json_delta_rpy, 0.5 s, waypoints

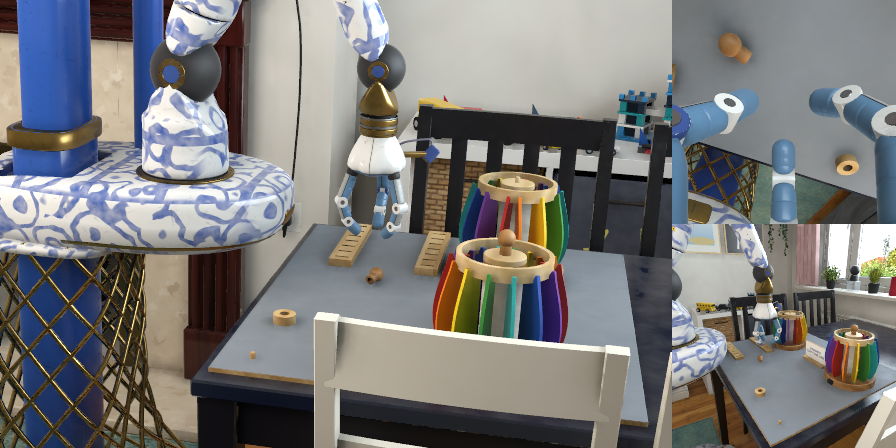R 377 -9 124, 0 0 -100, -8 -100 0, 40, tips 0 -28 146, 24 14 147, -24 14 147. Base. Camera 632 -1666 640, -18 94 -29, 98 20 4

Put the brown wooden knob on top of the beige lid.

{"arm": {"position": {"x": 0.0, "y": 62.9, "z": -36.5}, "rotation": {"roll": -6.3, "pitch": 0.9, "yaw": -13.5}, "grip": 0.25, "thumb": {"thumb_x": 0.0, "thumb_y": 2.0, "thumb_z": 0.6}, "index": {"index_x": -0.6, "index_y": -0.5, "index_z": 0.0}, "middle": {"middle_x": 2.2, "middle_y": -0.9, "middle_z": -0.1}}}
